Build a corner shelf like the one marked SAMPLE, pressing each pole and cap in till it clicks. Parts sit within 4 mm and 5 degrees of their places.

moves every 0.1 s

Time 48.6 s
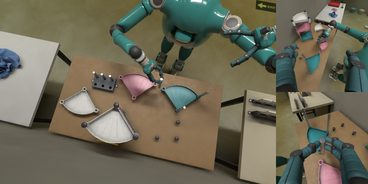C577 R537731329566559454443499418010t500487645i512515647m488512646e464735411 L600654339418557492491500600126t500575645i512426647m488426647e678689334

R531510497500497500500
R520511498500498500500
R509511499t500516493i500484493
R502511500
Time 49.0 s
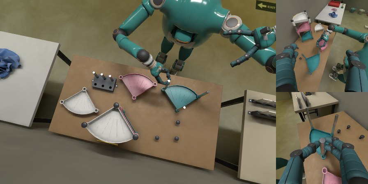C577 R547736328568559456446499416010t500487645i512515647m488512646e468737407 L600654339418557492491500600126t500575645i512426647m488426647e678689334

R500507501
hold
hold
hold
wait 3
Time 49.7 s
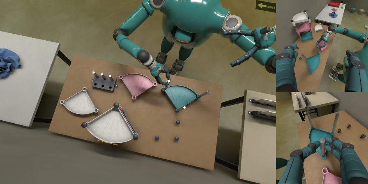C577 R547738328568559456446499416010t500487645i512515647m488512646e468739408 L600654339418557492491500600126t500575645i512426647m488426647e678689334

R499500499501500501500
R498500498501500503500
R499503499502500504500
R499507499502500503500
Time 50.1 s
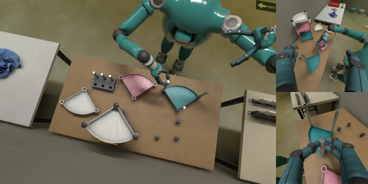C577 R546739327565563457446499416010t500487645i512515647m488512646e468737406 L600654339418557492491500600126t500575645i512426647m488426647e678689334

R500508500
R500509500e502508501
R500510500
R500512500
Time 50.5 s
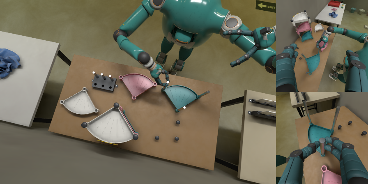C577 R546743327565563457446499416010t500487645i512515647m488512646e468739407 L600655339418557492491500600126t500575645i512426647m488426647e678689334

R500510500
R500509501
R500505500
R500502500
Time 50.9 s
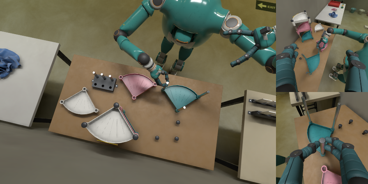C577 R546746327565563457446499416010t500487645i512515647m488512646e469741408 L600654339418557492491500600126t500575645i512426647m488426647e678689334

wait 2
R499501500t500508497i500492497m500495498
Rt500501500i500499500m500499500
Rt500499500i500501500m500502500
Rt500497500i500503500m500503500
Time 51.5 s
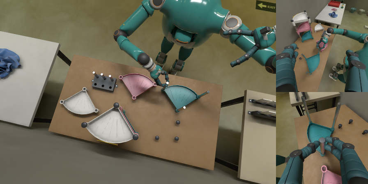C577 R546746327565563457446499416013t500485646i512516648m488513646e468741408 L600654339418557492491500600126t500575645i512426647m488426647e678689334

Rt500497500i500504500m500504500
R500498500t500492499i500507499m500509500
R500486500t500492499
R500474499
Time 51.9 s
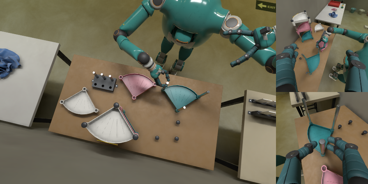C577 R546742327565563457446499416027t500478645i512522647m488521646e468740407 L600654339418557492491500600126t500575645i512426647m488426647e678689334

R497477493t500497500
R493488488
R493498488
R495505492i500499500
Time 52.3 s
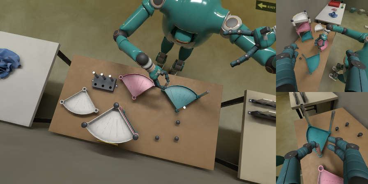C577 R544738323565563458446499416031t500476645i512524647m488522646e469736404 L600654339418557492491500600126t500575645i512426647m488426647e678689334

R497510496501500501500
R498513499
R498514500502500501500
R497518500503500502500
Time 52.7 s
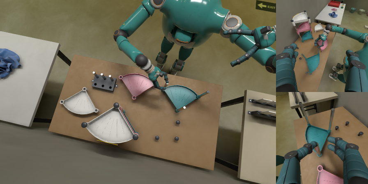C577 R543740323565563458446500416028t500477644i512523647m488522646e469737404 L600654339418557492491500600126t500575645i512426647m488426647e678689334

R498518500503500503500
R498516500502500503500t500498502
R500506499500500502500
R501496499497500501500t500497503
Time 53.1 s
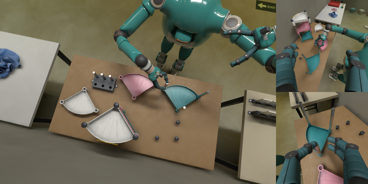C577 R543740323565564459446501416029t500476645i512523647m488522646e469737404 L600655339418557492491500600126t500575645i512426647m488426647e678689334

R502491501t500497502
R503489504
R507495510t500501499
R509505515
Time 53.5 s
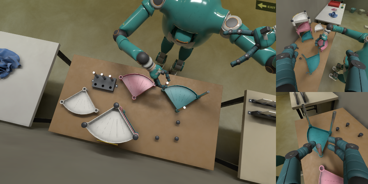C577 R545738325565563458446499416031t500475646i512523647m488523646e468736404 L600654339418557492491500600126t500575645i512426647m488426647e678689334

R507520511
R503530505
R502523501
hold
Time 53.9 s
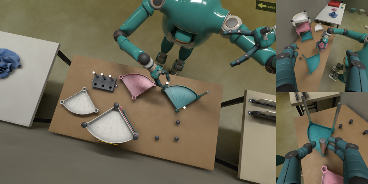C577 R547747327565563457446498416030t500476646i512523647m488523646e468741408 L600654339418557492491500600126t500575645i512426647m488426647e678689334

R500501500
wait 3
R500501500t500505500i500496500m500497501
R500502500i500495500m500496501
Rt500505500i500495500
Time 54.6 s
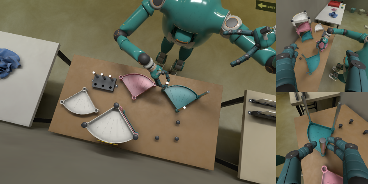C577 R547747327565563457446499416024t500479646i512520647m488521647e468741408 L600654339418557492491500600126t500575645i512426647m488426647e678689334

Rt500505500i500495500m500494500
Rt500505500i500495500m500494500
Rt500505500i500495500m500494500
Rt500505500i500501500m500494500
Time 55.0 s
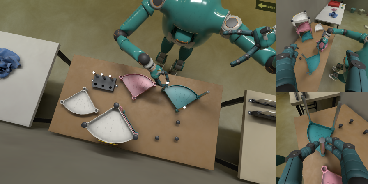C577 R547747327565563457446499416014t500484646i512516647m488515647e468741408 L600654339418557492491500600126t500575645i512426647m488426647e678689334

Rt500501500i500501500m500497500
Rt500505498i500495498m500496498
R500500500t500510495i500491497m500492496
R500497500t500508497i500493498m500494497
R500494500t500508496i500493498m500493497
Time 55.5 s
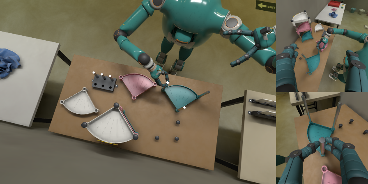C577 R547747327565563457446499416012t500486645i512515647m488513647e468741408 L600654339418557492491500600126t500575645i512426647m488426647e678689334

R500495500t500509496
R500498500
hold
hold
R500503500t500507497i500494498m500495498
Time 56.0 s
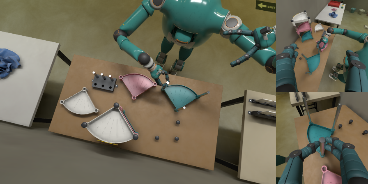C577 R547746327565563457446499416011t500486645i512515647m488513646e468741408 L600654339418557492491500600126t500575645i512426647m488426647e678689334

R500506500t500502499i500498499m500498499
Rt500499500i500501500m500501500
R499501500t500498500i500502500m500502500
R497492502t500497500i500504500m500503500
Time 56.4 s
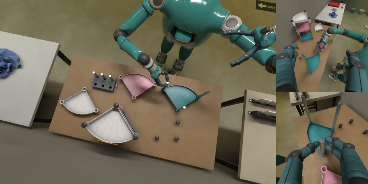C577 R546747327565563457446499416015t500484645i512516647m488515647e468741408 L600654339418557492491500600126t500575645i512426647m488426647e678689334

R494484503t500496500i500505500m500504500
R490479505500501500500t500488500i500511500m500512500
R485479505500502500500m500512500
R476484504499504499500
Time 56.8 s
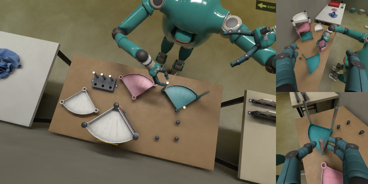C577 R542739329564563456445498417033t500475646i512525647m488524647e465737409 L600654339418557492491500600126t500575645i512426647m488426647e678689334

R466492503499506499500
R459504503500508499500e488504527
R454513502499510499500t500499500
R453520501499511498500
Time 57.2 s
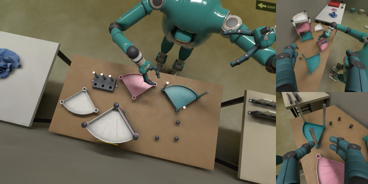C577 R525740330560561448435498424040t500471646i512528647m488528647e460738421 L600654339418557492491500600126t500575645i512426647m488426647e678689334

R453525501499511498500
R454528501499511499500
R456530500499510499500
R457532500499509499500
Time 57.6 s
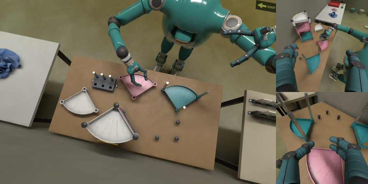C577 R505751330552559438424500435040t500471646i512528647m488528647e457742435 L600654339418557492491500600126t500575645i512426647m488426647e678689334

R457533500499508500500
R458534500499506500500
R462534500500505500500
R469532500500504500500
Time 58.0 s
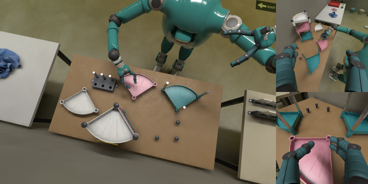C577 R487766329547558433418500442040t500471646i512528647m488528647e458747442 L600654339418557492491500600126t500575645i512426647m488426647e678689334

R477527500500503500500
R486522500
R493515500
R497508500
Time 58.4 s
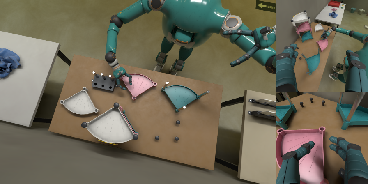C577 R479776329545558432417500444040t500471646i512528647m488528647e460750443 L600654339418557492491500600126t500575645i512426647m488426647e678689334

hold
hold
hold
hold
R501507499t500505500i500494500m500495500
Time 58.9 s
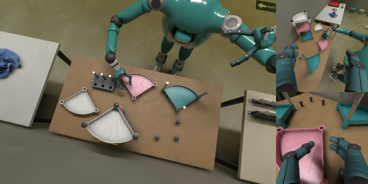C577 R479776329545558432417500444040t500471646i512528647m488528647e460751443 L600654339418557492491500600126t500575645i512426647m488426647e678689334

R502516498
R503522497t500505500m500495500
R502522497t500505500i500494500m500495500
R501517497t500505500i500494500m500495500
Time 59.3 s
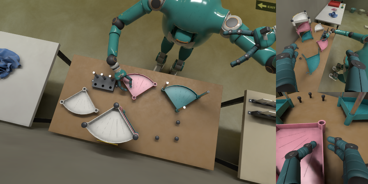C577 R480785328546558432417500444027t500477645i512521647m488522647e462754442 L600654339418557492491500600126t500575645i512426647m488426647e678689334

R501511498t500505500i500494500m500495500
R501505499t500505500i500494500m500495500
Rt500505500i500494500m500495500
Rt500505500i500494500m500495500
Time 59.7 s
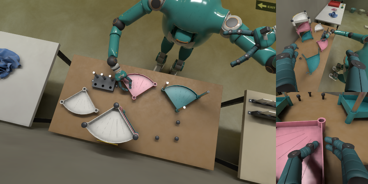C577 R481787327545558432417500444015t500483645i512514647m488516647e463756442 L600654339418557492491500600126t500575645i512426647m488426647e678689334

Rt500505500i500494500m500495500
Rt500505500i500494500m500495500
Rt500505500i500494500m500495500
R500500500t500505500i500497500m500495500
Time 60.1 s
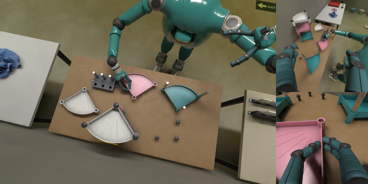C577 R481787327545558432417500444003t500489646i512508647m488511647e463756442 L600654339418557492491500600126t500575645i512426647m488426647e678689334

Rt500505500i500500499m500495500
Rt500500499m500495500
R500499500t500507497i500492497m500495498
R500492500t500522487i500479490m500483491
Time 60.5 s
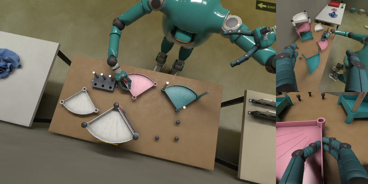C577 R481787327545558432417500445000t500491645i512507646m488507647e463755442 L600654339418557492491500600126t500575645i512426647m488426647e678689334

R500483500t500535475i500470483m500473483
R500475499t500538471i500469481m500470481
R500472500
R500476500i500471482
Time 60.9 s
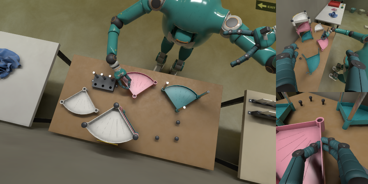C577 R481777327545558432417500445000t500492644i512504646m488507646e460751442 L600654339418557492491500600126t500575645i512426647m488426647e678689334

R500484500
R500492500500500499500
hold
R500500500
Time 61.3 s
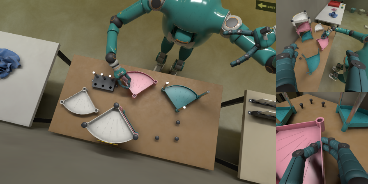C577 R481774327545557432417500445000t500492644i512504646m488507646e459749442 L600654339418557492491500600126t500575645i512426647m488426647e678689334

hold
hold
hold
hold
R502492501e499500500
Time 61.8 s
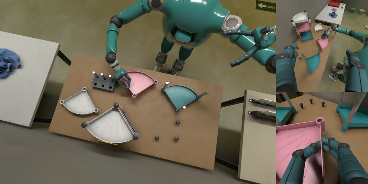C577 R481773327545557432417500445000t500492644i512504646m488507646e459750442 L600654339418557492491500600126t500575645i512426647m488426647e678689334

R506482503e497496501
R511472505
R515464506501500499500
R520459507
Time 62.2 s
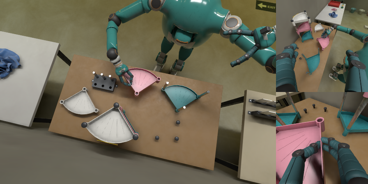C577 R486761330545558432417501445000t500492644i512504646m488507646e457746443 L600654339418557492491500600126t500575645i512426647m488426647e678689334

R524454507
R527453506501501498500
R529454503
R530457499501500498500
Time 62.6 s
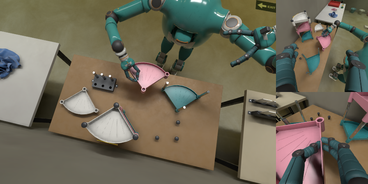C577 R498741332545558432416502446000t500492644i512504646m488507646e454737440 L600654339418557492491500600126t500575645i512426647m488426647e678689334

R532460496
R535465492501500498500
R537468489
R540473484502500498500
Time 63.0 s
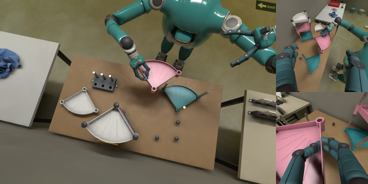C577 R513726328546558433416504446000t500492644i512504646m488507646e454730427 L600654339418557492491500600126t500575645i512426647m488426647e678689334

R542478481
R544483478501501499500
R546486476501501499500
R547490476501501498500
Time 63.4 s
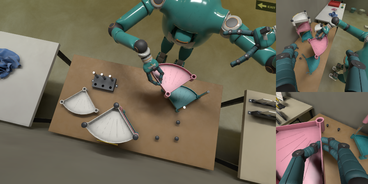C577 R533719319546559434415507447000t500492644i512504646m488507646e462725408 L600654339418557492491500600126t500575645i512426647m488426647e678689334

R547494476501501498500
R546499476e531498462
R543502477501501499500e532500467
R537507481
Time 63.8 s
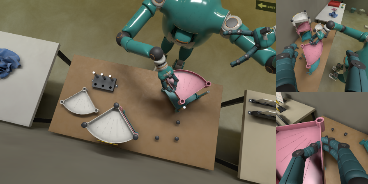C577 R553719309546559434415509449000t500492644i512504646m488507646e476723391 L600654339418557492491500600126t500575645i512426647m488426647e678689334

R530509485
R520515490500500499500
R511516494500500499500t500536472m500470480
R505516498
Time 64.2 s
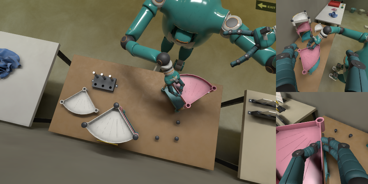C577 R561725305546559434414509449000t500492644i512504646m488506646e483725386 L600654339418557492491500600126t500575645i512426647m488426647e678689334

R501513500
R500508501
hold
hold
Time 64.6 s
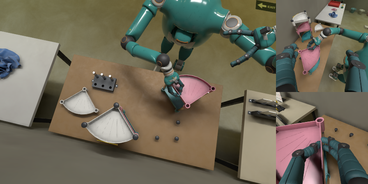C577 R561728305546559434415510449000t500492644i512504646m488506646e483728387 L600654339418557492491500600126t500575645i512426647m488426647e678689334

hold
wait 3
R500505500
R501510500500501500500
R502511500
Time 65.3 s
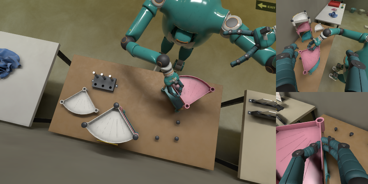C577 R561731305545559433414509450000t500492644i512504646m488506646e483729388 L600654339418557492491500600126t500575645i512426647m488426647e678689334

R502509500
R501509500
R500508500
R500508501
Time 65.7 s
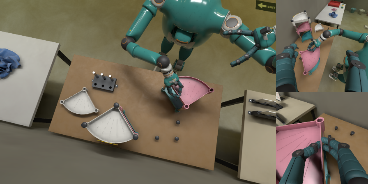C577 R561734305545559433414509450000t500492644i512504646m488506646e483731388 L600654339418557492491500600126t500575645i512426647m488426647e678689334

R500509501
R499511500
R500511500
R500509500
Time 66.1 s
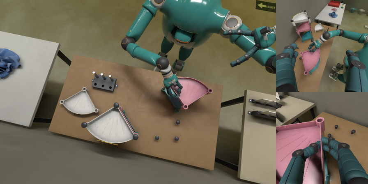C577 R561739305545559433414509450000t500492644i512504646m488506646e483734389 L600654339418557492491500600126t500575645i512426647m488426647e678689334

R499506500
R499505500501501500500
R499505500
hold
hold
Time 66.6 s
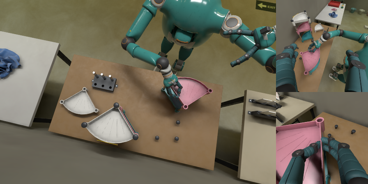C577 R561739305545559433414509450000t500492644i512504646m488506646e483734390 L600654339418557492491500600126t500575645i512426647m488426647e678689334

hold
R499503500t500520489i500484492m500484492
R500502500500500500500t500500499i500499500m500499500
R500501500t500499500i500501500m500501500
R499500500t500498500i500503500m500502500
R498494502t500498500i500504500m500504500
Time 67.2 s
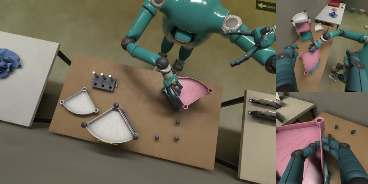C577 R561739305545559433414509450001t500489645i512506646m488508646e483735390 L600654339418557492491500600126t500575645i512426647m488426647e678689334

R496486505t500492500i500510500m500508500
R493478508t500481500i500518500m500517500
R488477511t500481500i500520500m500519500
R479481512t500487500
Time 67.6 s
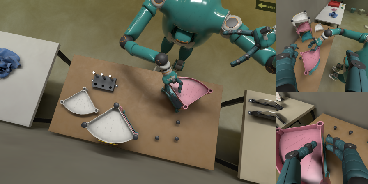C577 R558731308545559433414509450031t500474645i512521646m488522646e479730391 L600654339418557492491500600126t500575645i512426647m488426647e678689334

R469486514
R459492515500501500500
R453497516500502500500e473502531
R452503517500503500500e474506535
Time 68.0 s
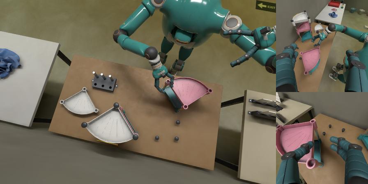C577 R541727314544559432413509452044t500469645i512529646m488530646e468729401 L600654339418557492491500600126t500575645i512426647m488426647e678689334

R453509518500503500500
R454513519500504501500
R455516520499505501500
R456517520499506501500
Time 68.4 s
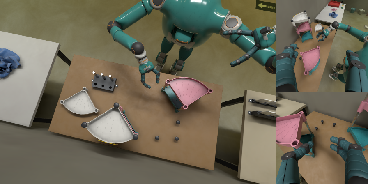C577 R521732322539558429410508457044t500469645i512529646m488530646e458731419 L600654339418557492491500600126t500575645i512426647m488426647e678689334

R455517520499507501500
R455517520499509501500
R456518520499510501500
R456517520499511501500
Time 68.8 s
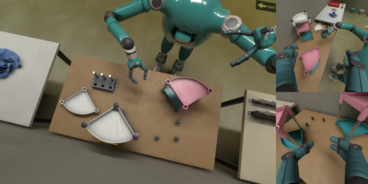C577 R501740331529557423405506469044t500469645i512529646m488530646e452732439 L600654339418557492491500600126t500575645i512426647m488426647e678689334

R456517520499512502500
R456517520499514502500e498499540
R456517520499515502500e501501537
R457518520498515502500
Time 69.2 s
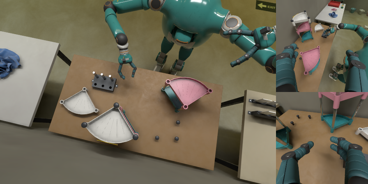C577 R481747339512557418401504488044t500469645i512529646m488530646e451731457 L600654339418557492491500600126t500575645i512426647m488426647e678689334

R457518519498515502500
R457519519499515502500
R459517517499515502500
R464516514499512502500
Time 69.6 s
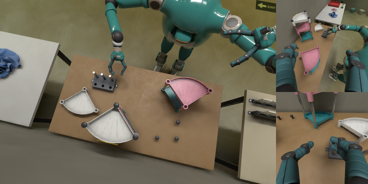C577 R461755347491554417401501511044t500469645i512529646m488530646e453733469 L600654339418557492491500600126t500575645i512426647m488426647e678689334

R471514511499509502500
R479511506499506501500
R487508503
R494504501500502500500
